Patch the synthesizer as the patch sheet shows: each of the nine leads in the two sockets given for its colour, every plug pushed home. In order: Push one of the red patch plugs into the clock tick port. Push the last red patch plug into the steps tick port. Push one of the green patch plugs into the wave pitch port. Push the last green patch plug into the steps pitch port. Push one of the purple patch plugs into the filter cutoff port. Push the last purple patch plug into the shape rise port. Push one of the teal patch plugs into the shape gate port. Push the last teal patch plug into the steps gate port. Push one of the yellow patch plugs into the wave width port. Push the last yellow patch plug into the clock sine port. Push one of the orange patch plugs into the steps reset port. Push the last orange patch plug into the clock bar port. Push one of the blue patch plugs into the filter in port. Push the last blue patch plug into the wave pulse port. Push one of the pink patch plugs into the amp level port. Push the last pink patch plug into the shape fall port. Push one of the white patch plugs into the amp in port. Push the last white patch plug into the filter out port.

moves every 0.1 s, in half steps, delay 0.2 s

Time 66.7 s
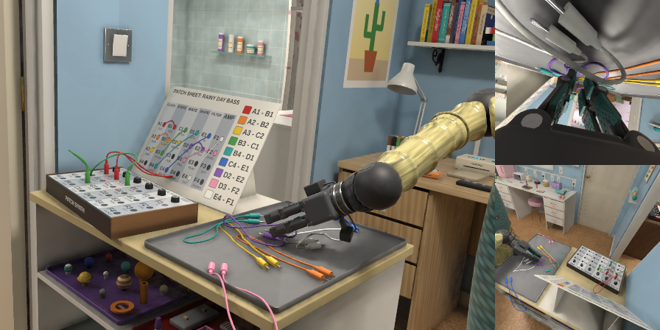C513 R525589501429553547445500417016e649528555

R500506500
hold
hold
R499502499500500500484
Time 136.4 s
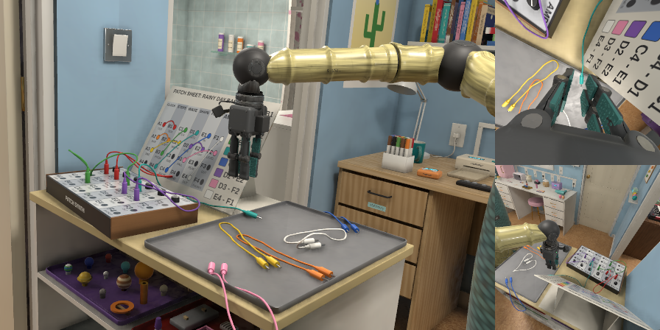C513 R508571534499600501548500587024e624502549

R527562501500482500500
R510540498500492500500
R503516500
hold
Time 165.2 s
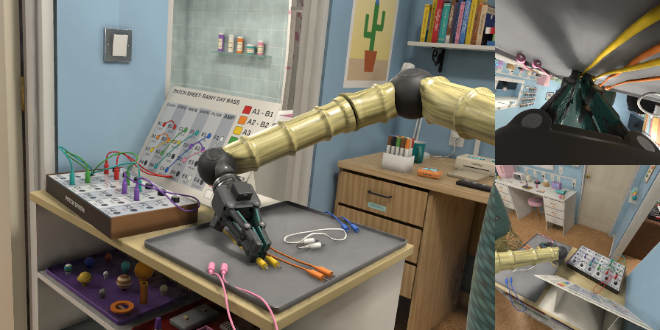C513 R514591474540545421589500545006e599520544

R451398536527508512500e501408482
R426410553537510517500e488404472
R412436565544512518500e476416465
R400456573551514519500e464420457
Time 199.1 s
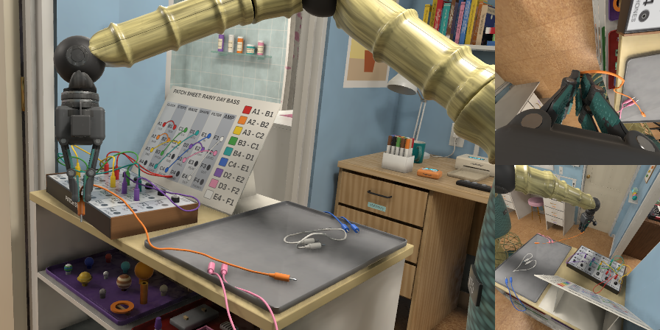C513 R431569468508597479595499531006e535469508

R448500617535514509500e474500466
R462500625534514508500e484502479
R482502630533514507500e490502490
R496502633531512505500e496500496
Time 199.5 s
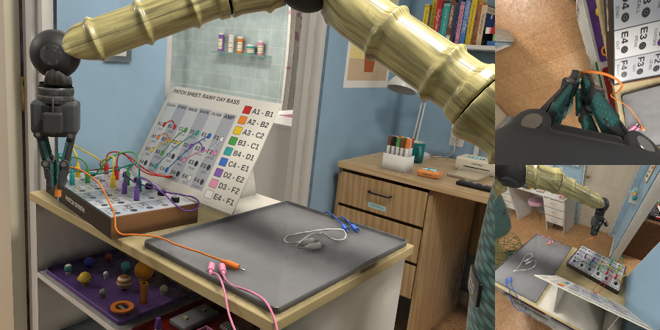C513 R415568489500600503598500520006e528469498

R507502633530512504500e501500504
R516504633527510501500e504504510
R523508631523510503500e507508518
R526514626518508501500e510512524
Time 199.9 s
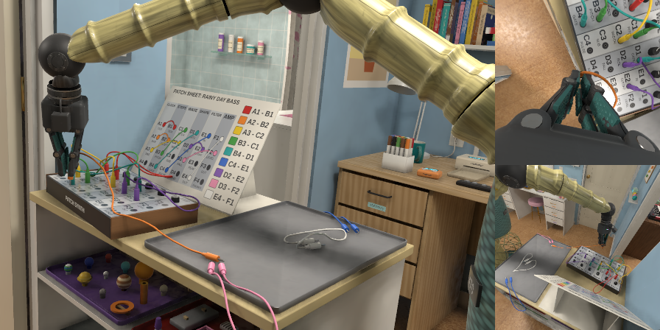C513 R413569516497597524599500510006e527470497

R527518604513504501500e510514527
R524522582508502500500e510516527
R519522555
R512518534
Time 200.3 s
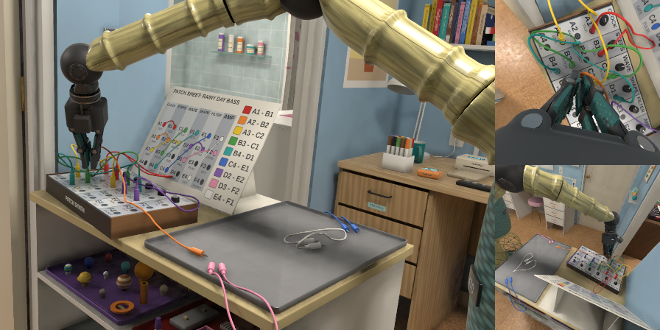C513 R417571541498593536600501505006e529472502

R506508514
hold
R501498499
hold
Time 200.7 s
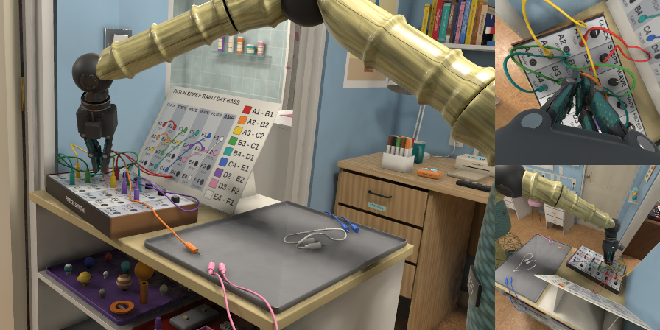C513 R420575550498593538600500505006e529475505

hold
hold
R500488500
R500474500
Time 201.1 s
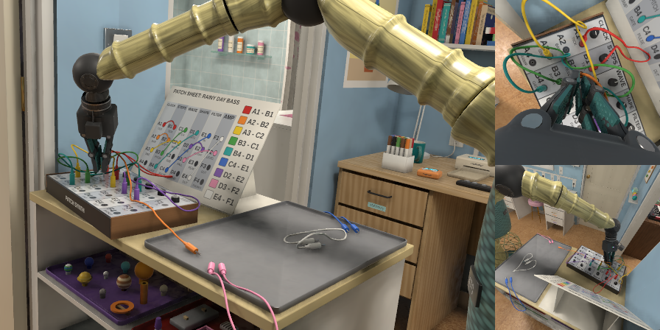C513 R420575550498593538600500505006e529475505

R501460499
R501452499
R501448499
R500450500
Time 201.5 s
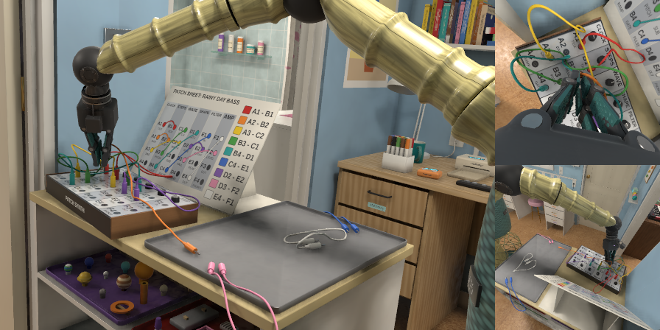C513 R420570550498593538600500505006e531472505

R499464499e506490500
R499482499e503498503
R500494500e501500501
hold
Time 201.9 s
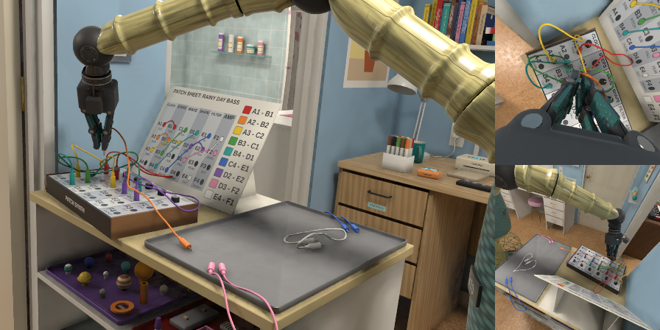C513 R420560550498593538600500505006e532469504

hold
hold
R493514479503500500500
R488532463506500500500
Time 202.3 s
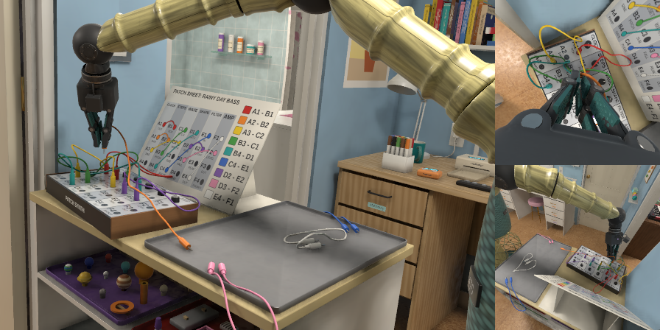C513 R420560550498593538600500505006e533469504

R490548468
R496554484e483520497
R500554497e489522506
R500546500e492518506
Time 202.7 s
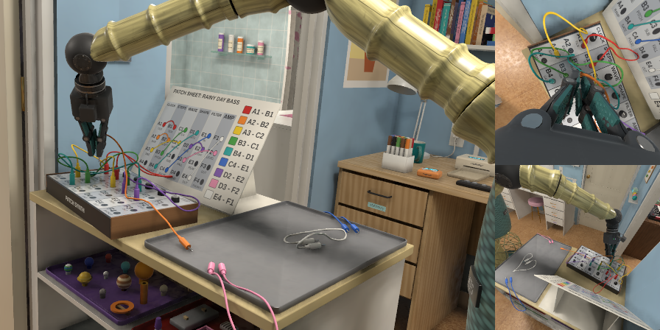C513 R418566545498591540600500505006e529469500

R500526497
hold
hold
hold
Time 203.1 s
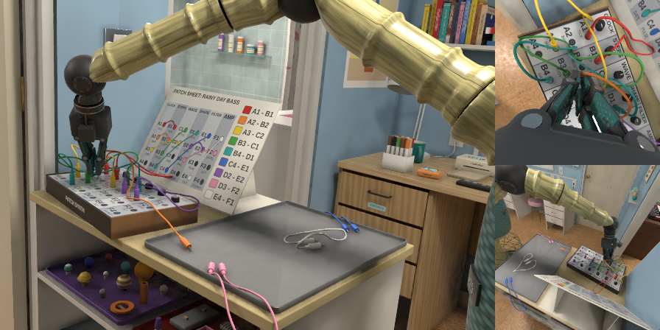C513 R418575544498592540600500505006e527473501

hold
hold
hold
R500500506503500500500
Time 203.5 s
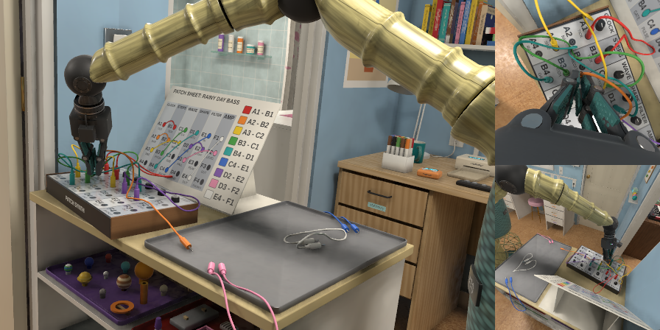C513 R418575544498592540600500505006e527473501

R502502513504500499500
R502506513503500497500
R500508511503500497500
R502506513
R504502516
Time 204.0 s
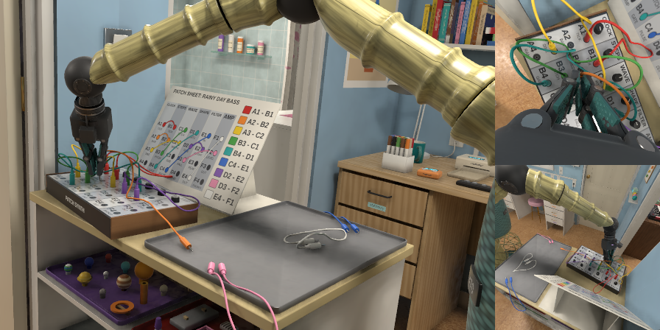C513 R418576546499591542600499505006e526474501

R504498513
R503496506
hold
hold
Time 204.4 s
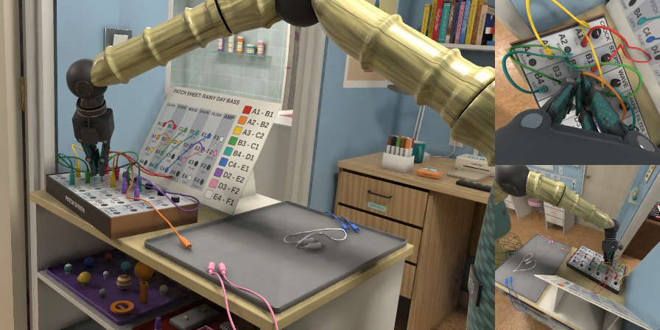C513 R419577549500591542600498505006e526475502

hold
hold
hold
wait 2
R500500500
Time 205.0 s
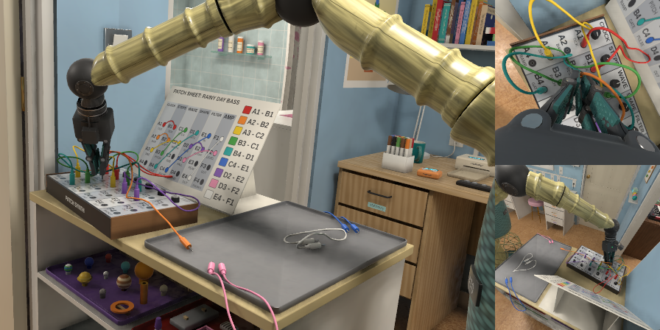C513 R419576550500591542600498505006e526475502

R500504500
R500508500
R499510499
R500510497
R500514500
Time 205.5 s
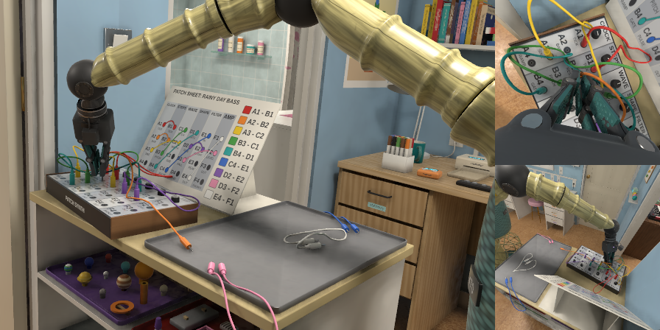C513 R419577550500591543600498504006e526476502

R500514500
R500516500
R500518500
R500522500e500514511
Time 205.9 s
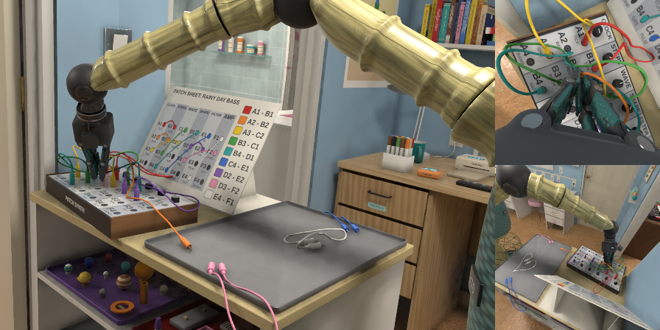C513 R419579549500590543600498504006e525476501

R501526501
R501532501
R500536503
R500540503
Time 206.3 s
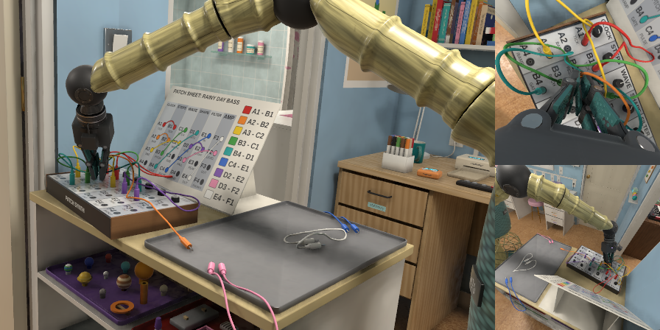C513 R419579549500589545600498504006e525477501

R499504501497500500500
R499504501496500499500
hold
hold
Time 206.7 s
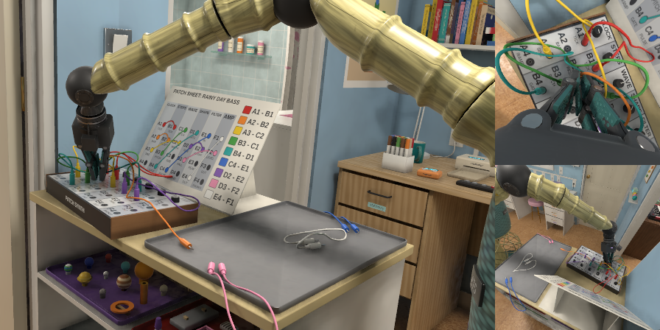C513 R419580549499589546600499504006e525476500

hold
hold
R501504499494498500510
R501502496497498500506
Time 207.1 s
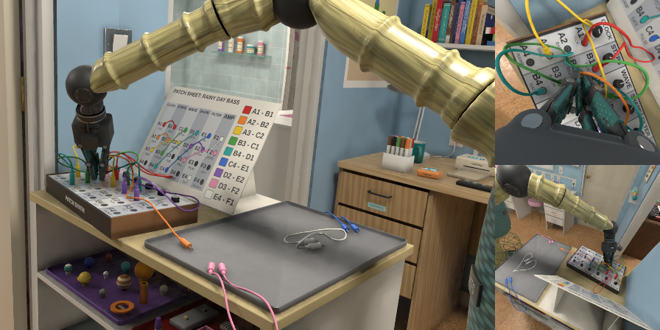C513 R419579550500590544600498504006e525477501

R501500499507500501500
R500496497516500504500
R501498499518500504500
R503502500514500503500
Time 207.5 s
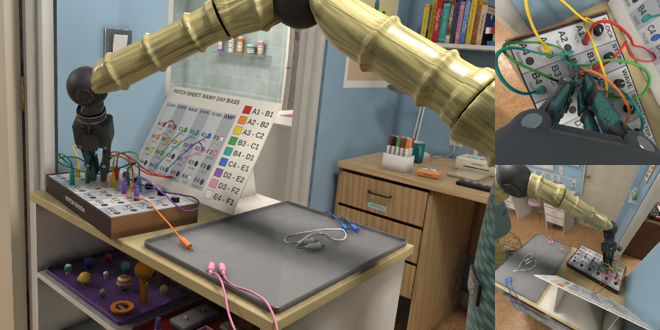C513 R419580549499589545600498505012e525476500

R500504500508500500500
R500500500503500500500
hold
R501498499501500501488
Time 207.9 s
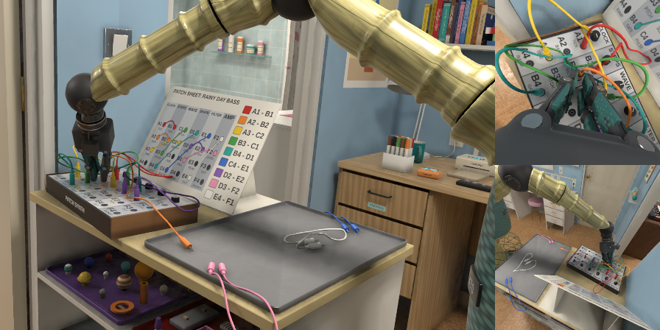C513 R419580549498584554600500505012e523473495

hold
R499500499500500500500
hold
hold
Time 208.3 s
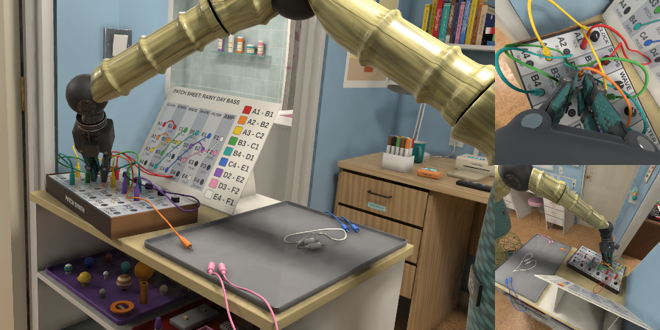C513 R419580549497584555600500505012e523473495

hold
hold
hold
hold
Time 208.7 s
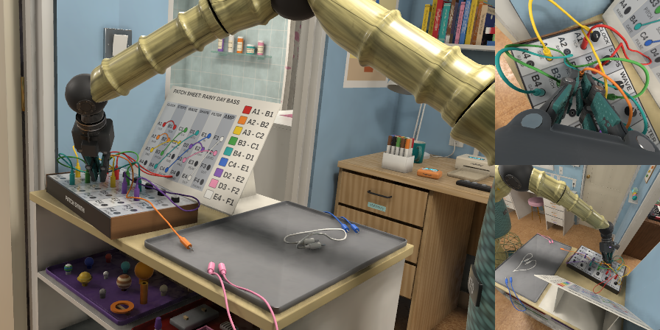C513 R419580549497584554600500505007e523473495

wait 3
R500500500
hold
R501502501
hold
hold
R500504500
R500508500e499508507
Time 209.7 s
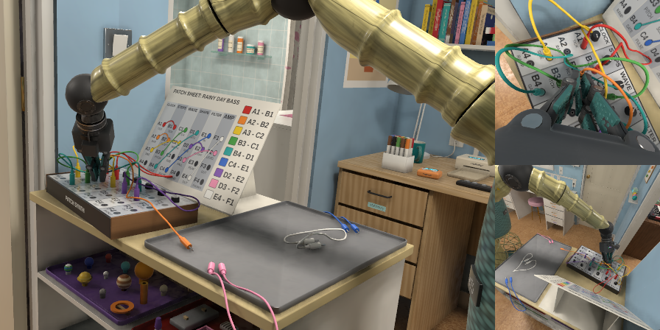C513 R419580549497584554600500505006e523473495

R500512500
R501516501
R500520503
R500524503
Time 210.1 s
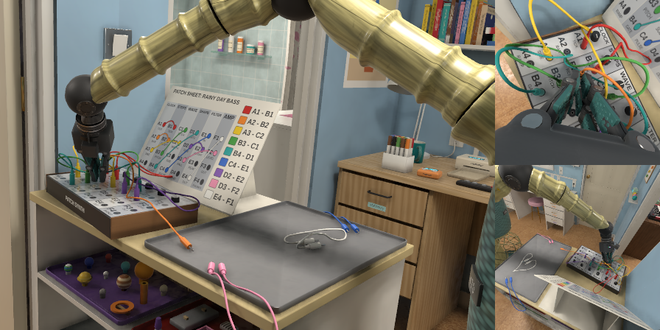C513 R419580549497583555600501505006e523473495

R500526503
R500526503
R501528501
R501532501
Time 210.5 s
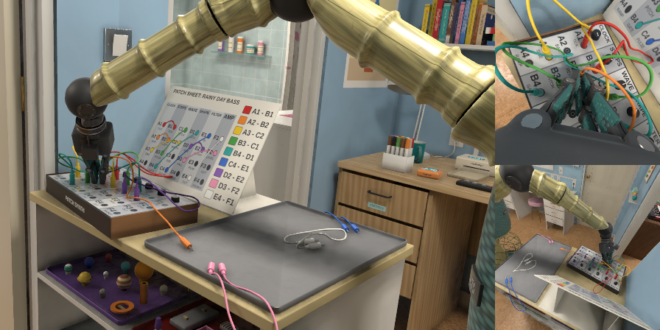C513 R419582549497583556600501504006e522474495

R501536501
R501540501
R500544503
R497506503500500500500
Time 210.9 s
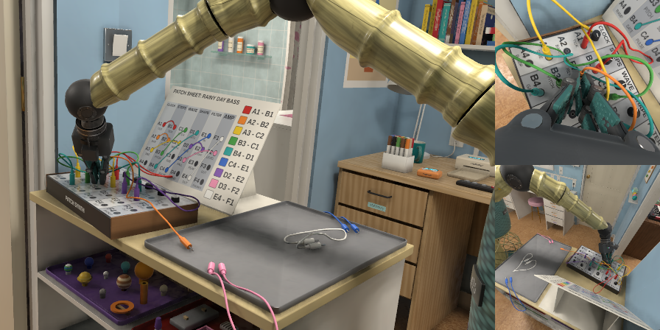C513 R419582549496582557600501505006e522474494

hold
hold
hold
hold
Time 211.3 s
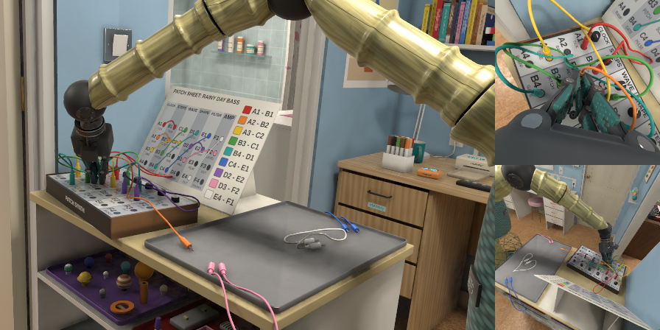C513 R419582549497581558600501504006e521473492

hold
R500500500500500500500
hold
hold
hold
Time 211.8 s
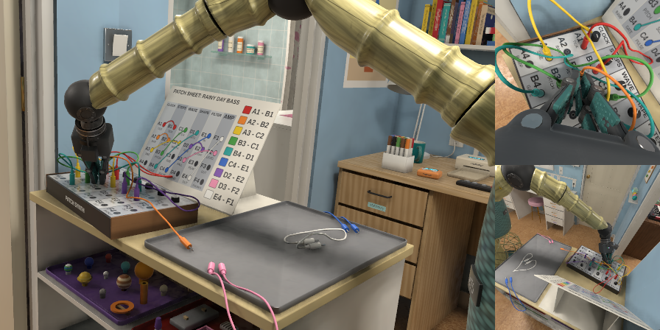C513 R419582549497581558600501504006e521473492

hold
R499500499500500500510
R500500500500500500506
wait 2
R500488489
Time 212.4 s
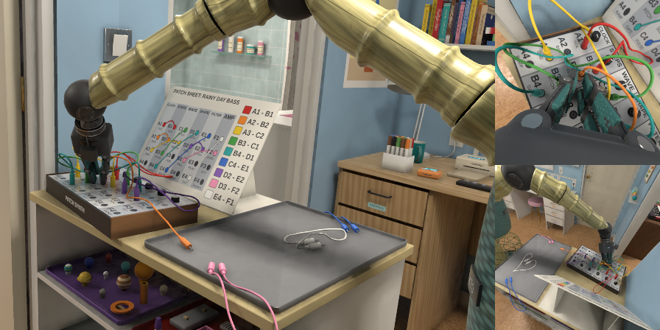C513 R419582549497582558600501504015e521473492

R500466472
R502438455
R506416442499500499500e527444478
R513414446e534442483
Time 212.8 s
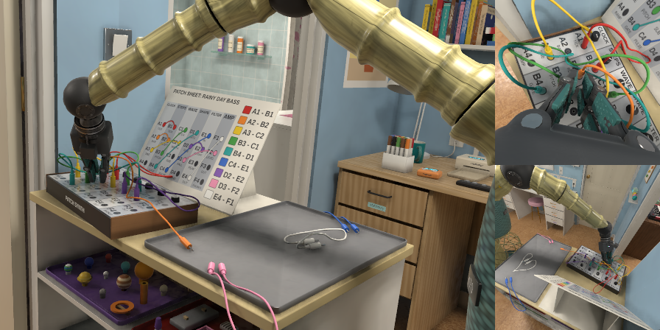C513 R419579547497582558600501504012e522471491

R522426460e537446485
R521450476500500500500
R511476489
hold
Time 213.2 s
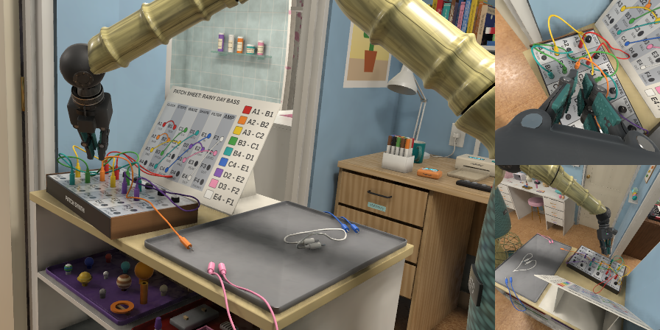C513 R422562536497582557600501505012e528458486

hold
hold
R521494481490496499510
R543494461479492499500
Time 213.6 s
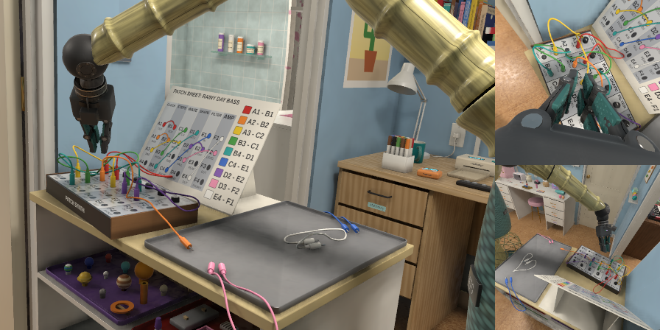C513 R423559535496582557600501505012e530456486

R569502444462484496500e583472575
R585514430445476491500e596478591
R587522431436472488500e584486577
R580522435433470485500e567506574
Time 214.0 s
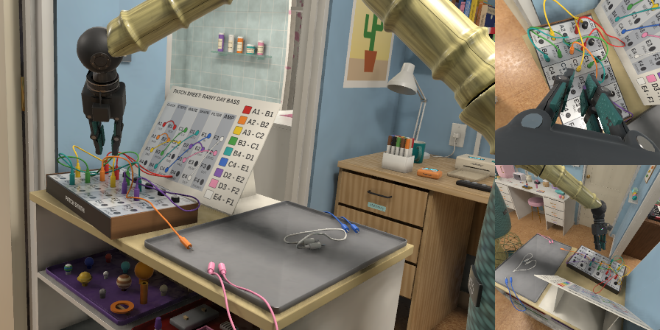C513 R431559527494590544599501511022e540451493

R570520440435472481500
R566520450438472478500
R563524455439472474500
R563526453439472471500
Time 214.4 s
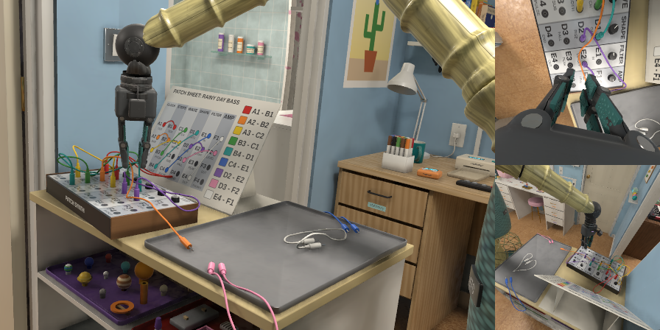C513 R448563513500600499595500532022e555452510

R567530443437470467500e491594564
R576536434437468461500e475600551
R576548434443472461500
R570556437453476465500
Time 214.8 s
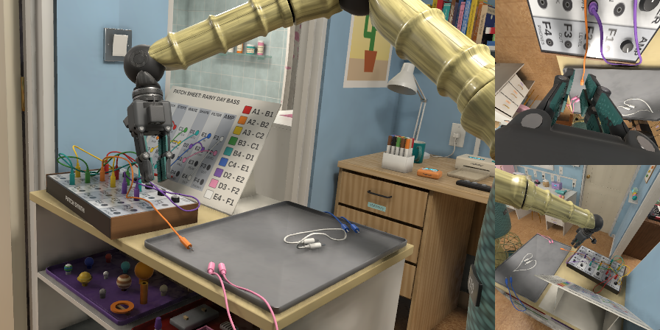C513 R462568502524588460586500551022e558469527

R552550450469484475500
R531538471484492487500
R513522487494498494500
R506510494
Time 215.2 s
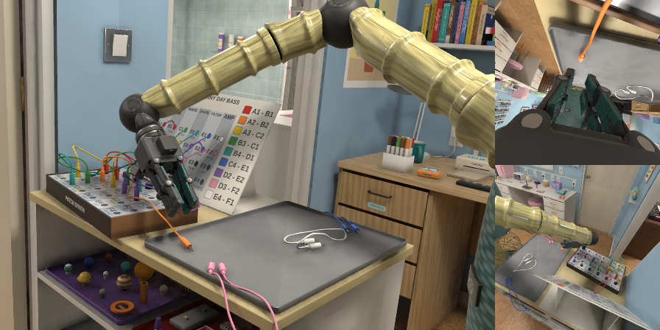C513 R476579490551563441576500565022e552484532

R501502499
hold
R500500500500500500494
R499510496501498501500
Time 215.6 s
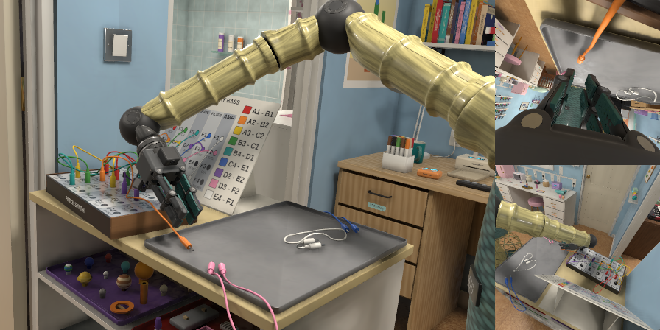C513 R478582489553560440575500566022e551486532

R496520490504498504500
R497524492
R499522496
R501520499
